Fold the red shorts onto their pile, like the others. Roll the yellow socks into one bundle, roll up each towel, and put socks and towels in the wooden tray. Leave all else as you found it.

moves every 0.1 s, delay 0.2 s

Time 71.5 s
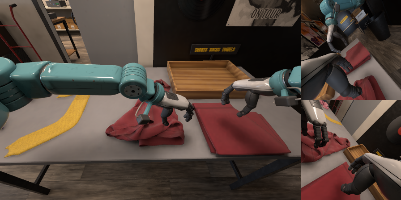C543 R571576323500600500466500594046t515516625i521577626m504577625e632539251 L523586316517599503404517480060t515491624i521416625m504416625e420537301 E500543

L508509499499504505500t500488500i500511500m500511500
L512516498499506508500t501495500i500502500m500501500
L514522497499508509500t501485499i500508499m500504499
L513524497499508508500t500499500i500504500m500504500e528506504
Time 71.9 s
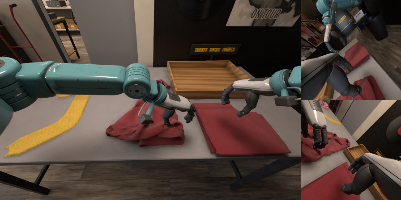C543 R571576323500600500467500594046t515516625i521577626m504577625e632539251 L525588316513599502402514483050t515486624i521421626m504421626e423537302 E500543

L511525498499507507500t500498500m500505500e522508502
L507526498500506504500t500501500m500500501e515513501
L504526498500505501500t501488498i500507499m500503499e509516501
L502522499500504500500t500500501i500501500m500502500e505514500
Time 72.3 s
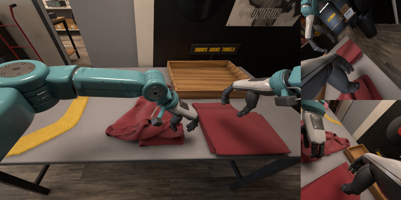C543 R571576323500600500467500594046t515516625i521577626m504577625e632539251 L529598315501600499400501494038t515479624i521427625m504426625e435540304 E500543

L501516500t500497500i500503499m500504499
L500508500t499506501i500497500m500500501
hold
Lm500499500
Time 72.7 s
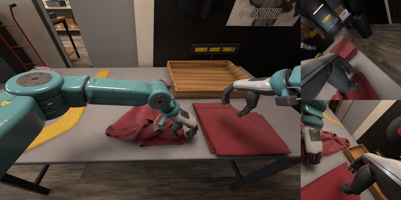C543 R571576323500600500466500594046t515516625i521577626m504577625e632539251 L531608314500600499400500500030t516475624i521431625m504428625e437546304 E500543

hold
hold
L500502500
L500504500
L500505500
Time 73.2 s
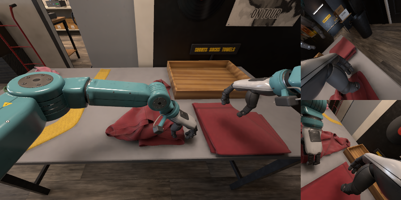C543 R571576323500600500467500594046t515516625i521577626m504577625e632539251 L531608314500600499400500500036t515479624i521428625m504428625e437547304 E500543

L500505500
L500505500
L500505500
L500505500
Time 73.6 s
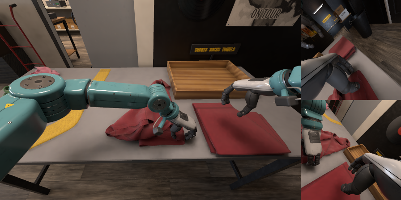C543 R571576323500600500467500594046t515516625i521577626m504577625e632539251 L531610314500600499400500500036t515479624i521428625m504428625e437548304 E500543

L500505500
L500506500
L500500500t501500500
hold
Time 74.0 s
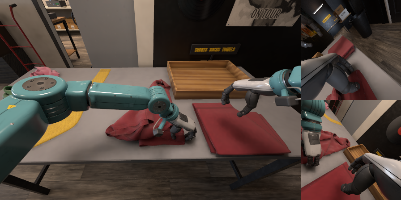C543 R571576323500600500467500594046t515516625i521577626m504577625e632539251 L531611314500600500400500500036t515479624i521428625m504428625e438549304 E500543

hold
hold
hold
hold
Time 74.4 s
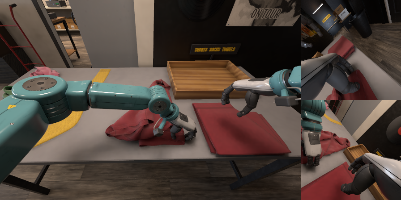C543 R571576323500600500466500594046t515516625i521577626m504577625e632539251 L531611314500600499400500500036t515479624i521428625m504428625e438549304 E500543

hold
L500501500
L500502500t501499500
hold
L500502500
L500503500
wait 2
Lt500496500i500503500m500504500
Li500504500m500505500
Lt500496500
L500502500t500496500i500504500m500505500
Lt500496500m500505500
